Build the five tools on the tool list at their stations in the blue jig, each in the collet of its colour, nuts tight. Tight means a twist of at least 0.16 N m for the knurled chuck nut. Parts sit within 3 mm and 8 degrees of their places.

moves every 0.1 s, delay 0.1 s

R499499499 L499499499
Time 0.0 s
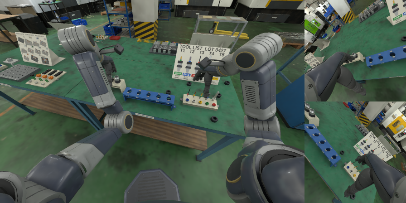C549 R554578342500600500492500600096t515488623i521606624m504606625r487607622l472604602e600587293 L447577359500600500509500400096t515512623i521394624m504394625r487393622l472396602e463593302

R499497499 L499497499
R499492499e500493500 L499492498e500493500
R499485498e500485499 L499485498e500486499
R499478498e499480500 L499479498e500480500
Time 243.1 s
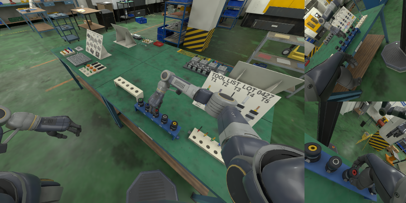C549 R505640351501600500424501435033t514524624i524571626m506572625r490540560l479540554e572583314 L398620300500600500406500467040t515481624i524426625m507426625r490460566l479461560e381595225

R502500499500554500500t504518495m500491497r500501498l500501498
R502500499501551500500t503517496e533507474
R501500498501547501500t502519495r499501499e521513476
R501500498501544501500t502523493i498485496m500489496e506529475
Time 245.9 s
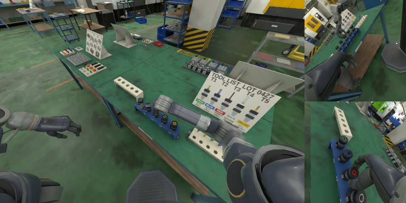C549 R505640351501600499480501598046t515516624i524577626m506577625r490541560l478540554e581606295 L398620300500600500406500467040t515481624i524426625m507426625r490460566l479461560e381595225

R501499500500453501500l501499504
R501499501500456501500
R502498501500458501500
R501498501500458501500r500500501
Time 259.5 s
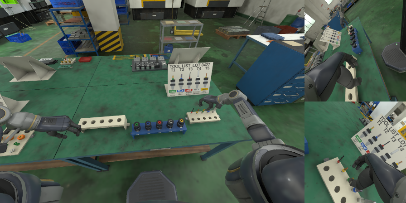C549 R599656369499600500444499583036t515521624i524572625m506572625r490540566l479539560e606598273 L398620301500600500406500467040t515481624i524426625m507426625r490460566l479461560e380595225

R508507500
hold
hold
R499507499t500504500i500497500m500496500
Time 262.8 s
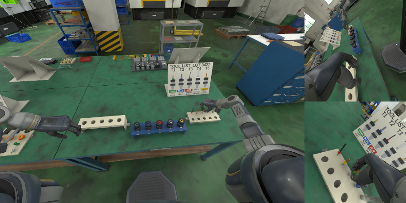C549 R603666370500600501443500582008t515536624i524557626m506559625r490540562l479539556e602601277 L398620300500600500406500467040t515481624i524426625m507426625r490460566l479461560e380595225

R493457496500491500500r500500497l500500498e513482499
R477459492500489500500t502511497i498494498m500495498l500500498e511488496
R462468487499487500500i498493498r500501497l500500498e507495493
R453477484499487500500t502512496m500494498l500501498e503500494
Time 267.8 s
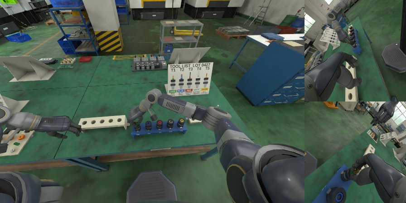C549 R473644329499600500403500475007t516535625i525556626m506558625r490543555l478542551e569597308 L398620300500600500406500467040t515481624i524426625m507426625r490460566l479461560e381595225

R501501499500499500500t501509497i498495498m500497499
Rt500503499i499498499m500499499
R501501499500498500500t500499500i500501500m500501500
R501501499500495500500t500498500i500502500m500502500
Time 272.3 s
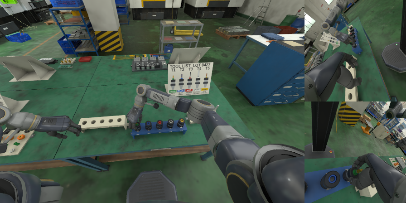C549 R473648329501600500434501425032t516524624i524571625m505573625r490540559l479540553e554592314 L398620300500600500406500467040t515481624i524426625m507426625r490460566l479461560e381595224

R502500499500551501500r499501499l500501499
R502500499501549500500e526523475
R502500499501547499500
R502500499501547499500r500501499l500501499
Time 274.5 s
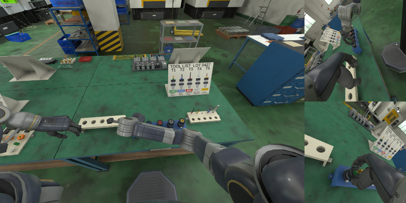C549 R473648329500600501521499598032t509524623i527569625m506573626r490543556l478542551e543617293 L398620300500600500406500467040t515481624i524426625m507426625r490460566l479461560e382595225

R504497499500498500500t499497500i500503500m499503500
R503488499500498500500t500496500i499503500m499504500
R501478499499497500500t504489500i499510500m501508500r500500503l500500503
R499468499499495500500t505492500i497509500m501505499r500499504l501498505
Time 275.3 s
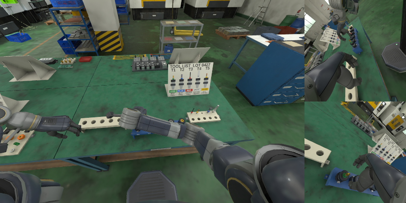C549 R479633331500600500510500600052t513513624i524580625m506580625r490541563l479539556e548613298 L398620301500600500406500467040t515481624i524426625m507426625r490460566l479461560e382595225

R557506518500492500500t501501500r500500502l500500502e549512473
R556508517500492500500r500499502e545511468
R555509517500492500500e539509464
R555509518500492500500r500499501e533506463
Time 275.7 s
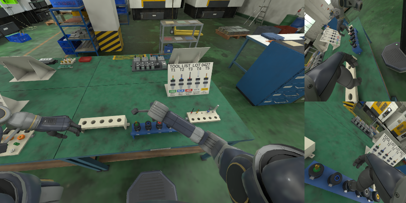C549 R502635339500600500497500600051t514514624i524579625m506579625r490541565l479539559e569619286 L398620300500600500406500467040t515481624i524426625m507426625r490460566l479461560e381595225

R556509519500492500500e528503466
R557510518500492500500e525501470
R558511518500493499500e522498475
R558510519501493499500e521494480
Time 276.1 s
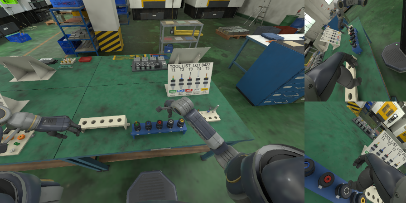C549 R527639347500600499484501599050t515514624i524579625m506579625r490540566l479539560e582621271 L398620301500600500406500467040t515481624i524426625m507426625r490460566l479461560e381595225

R556510518501492500500e521491485
R556510518500492500500
R556510518500492500500
R556510518500492500500
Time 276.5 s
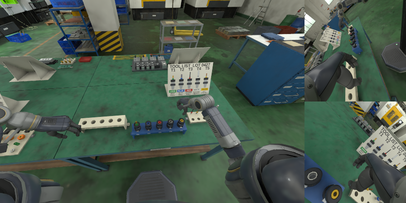C549 R552644356501600500473500596050t515514624i524579625m506579625r490540566l479539560e591617264 L398620301500600500406500467040t515481624i524426625m507426625r490460566l479461560e381595225

R556510518500492500500
R556510518501492500500
R553511517501492500500e514483512
R544515514501492500500e510485514
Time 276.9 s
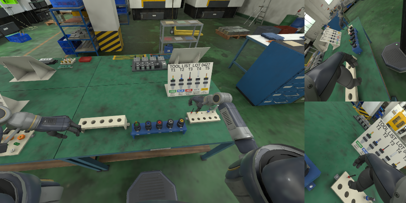C549 R577649364500600500461501592050t515514624i524579625m506579625r490540566l479539560e598611266 L398620301500600500406500467040t515481624i524426625m507426625r490460566l479461560e381595225

R532519510501493500500
R517521504500495499500
R504519500500497499500
R499510499
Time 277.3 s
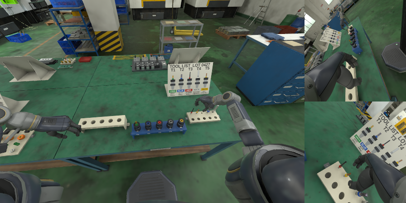C549 R592657369500600500452500587050t515514624i524579625m506579625r490540566l479539560e600606271 L398620301500600500406500467040t515481624i524426625m507426625r490460566l479461560e380595225

hold
R500500498
R500500498500499500500
hold
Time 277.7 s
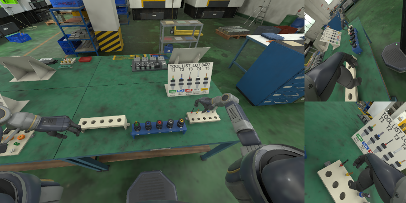C549 R592660369501600500451500587050t515514624i524579625m506579625r490540566l479539560e600607271 L398620300500600500406500467040t515481624i524426625m507426625r490460566l479461560e381595225

hold
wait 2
R499499499
hold
hold
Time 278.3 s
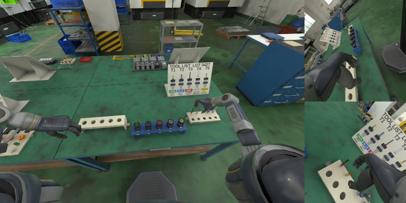C549 R591660369501600500450500586050t515514624i524579625m506579625r490540566l479539560e600607271 L398620301500600500406500467040t515481624i524426625m507426625r490460566l479461560e381595225

R500501499
R500508500t500509500i500491500m500491500
R500515500t500512500i500488500m500489500
R499518500500500501500t500511500i500489500m500489500
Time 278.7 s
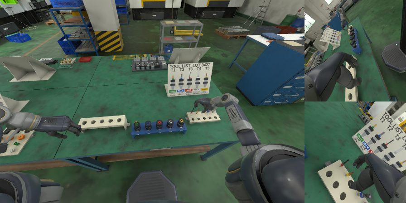C549 R591662369501600500450500587047t515516624i524578625m506578625r490540566l479539560e599608271 L398620301500600500406500467040t515481624i524426625m507426625r490460566l479461560e381595225

R499517499t501502500i500499500m500499500
R500513499t502516496i499493498m500492497r500500498l500500498
R501509499t500502500i500497500m500497500r499500500l500499500
Rr500500501
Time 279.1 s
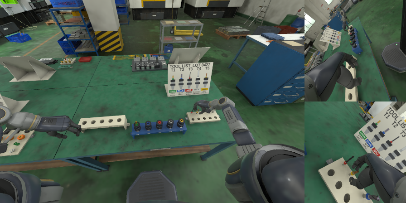C549 R591669369500600500450500586027t515526623i524568625m506569624r490540566l479539559e597609272 L398620301500600500406500467040t515481624i524426625m507426625r490460566l479461560e381595225

Rt500504500i500498500m500498500r500501500l501500500
Rt502522493i498490497m499490496r500500497l501501498
R500500499t500502500i500499500m500499500r500501500l500501500
Rt499495502i501500501m500500502r500500501l500500501
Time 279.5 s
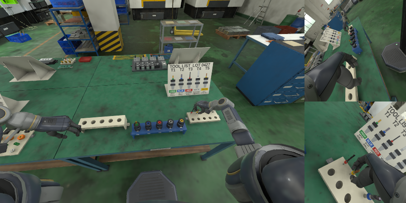C549 R591670369500600500450500587011t516536622i523562624m506562623r490540565l479539559e596610273 L398620301500600500406500467040t515481624i524426625m507426625r490460566l479461560e381595225

Rt499493502i501504501m500503502
Rt500502500i500499500m500499500r500500499l500500499
Rt501510497i499496499m500496498r500500497l501500497
Rt500502501i500497501m500496501r500500501l500500501
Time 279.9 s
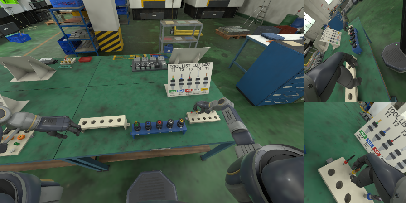C549 R591671369500600500450500586015t515533623i524563625m506563625r490540566l479539559e596610273 L398620301500600500406500467040t515481624i524426625m507426625r490460566l479461560e381595225

Rt499500502i500498501m500497501r500500502l500500502
Rt500496501i500502500m500502500r500500502l500500502
Rt500503499i500500499m500500499r500500498l500500499
R500498499t501505498i500498499m500498499r500500497l501500497
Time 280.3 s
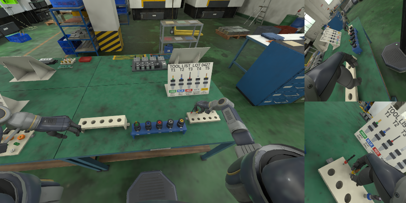C549 R591671369500600500450500587010t515535624i523560625m506560625r490540566l479539560e596610273 L398620301500600500406500467040t515481624i524426625m507426625r490460566l479461560e381595225

R500490499t500506499i500496500m500496500r500500497
R500479499500499500500t500503500r500500497l501500497e508493499
R500467499501493500500t500504499m500497499r500500497e512487503
R498459497500485500500t500506498r500500497l500500498
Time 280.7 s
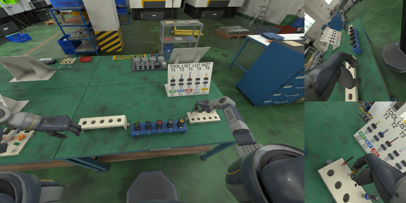C549 R591666369500600500449500586007t515537624i524559625m506559625r490540563l479539557e598608272 L398620300500600500406500467040t515481624i524426625m507426625r490460566l479461560e381595225

R485462488500479500500t501507498i499497499m500497499r500500497l500500498
R471469477500475500500t501508497m500496498l500501498
R464473471500474500500t501509497i499496498r500501497l500501498
R462475469500474500500m500495498l500501498e505497497
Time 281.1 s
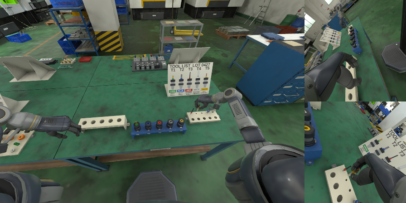C549 R584650364500600500426500567006t516538624i523559625m506559625r490540559l479540554e602604272 L398620300500600500406500467040t515481624i524426625m507426625r490460566l479461560e380595225

R461477468499474500500l500501498e505495499
R461476469499474501500r499501498e503495503
R461476469499474501500l500501499e501495506
R462478469499474501500e500495509
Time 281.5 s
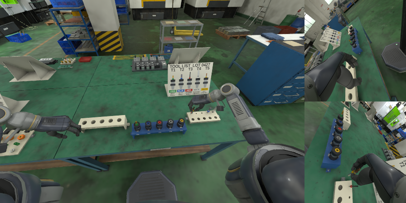C549 R567639351500600501406500533006t516538623i523559625m506559625r490541557l478541552e604603271 L398620301500600500406500467040t515481624i524426625m507426625r490460566l479461560e381595225

R464485471499474501500r500502499e499496511
R468493474499475500500
R476499481500481500500
R485504488500488501500
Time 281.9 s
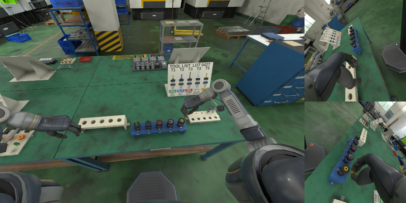C549 R552632339500600500400500494006t516538623i523559625m506559625r490543556l478542551e603601275 L398620301500600500406500467040t515481624i524426625m507426625r490460566l479461560e381595225

R493504493499494501500
hold
hold
hold
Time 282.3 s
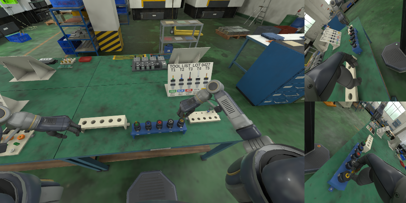C549 R547634335500600500402500483006t516538623i523559625m506559625r490543556l478542551e602602276 L398619301500600500406500467040t515481624i524426625m507426625r490460566l479461560e381595225

R500501500
R500504500
R500504499
R500503499
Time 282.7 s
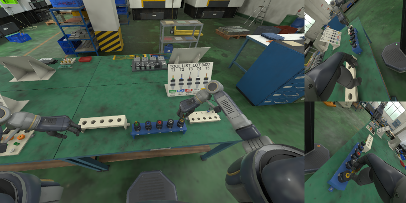C549 R547635336500600499401500483006t516538623i523559625m506559625r490543556l478542551e602602276 L398619301500600500406500467040t515481624i524426625m507426625r490460566l479461560e381595225

R500504499
R501504499
R501502499
hold
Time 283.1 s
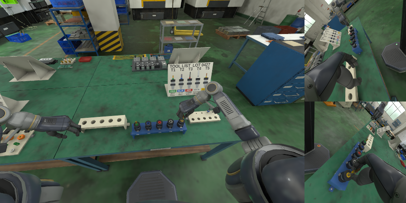C549 R547637336500600499401500483006t516538623i523559625m506559625r490543556l478542551e601603276 L398619301500600500406500467040t515481624i524426625m507426625r490460566l479461560e381595225

hold
R501500499
R503502499
R503505499
R501508499
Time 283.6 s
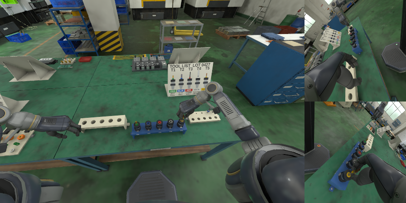C549 R548637336500600499401500483006t516538623i523559625m506559625r490543556l478542551e602603276 L398620301500600500406500467040t515481624i524426625m507426625r490460566l479461560e381595225

R500511499
R500512499
R501509499
R501506499t499508497
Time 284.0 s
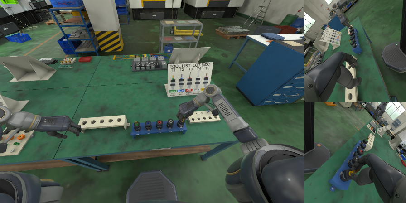C549 R548642336500600499401499483006t516538623i523559625m506558625r490543556l478542551e600605275 L398619301500600500406500467040t515481624i524426625m507426625r490460566l479461560e381595225

R500503499
R500501499
Rt500507498i500498500
Rt500505499m500496498
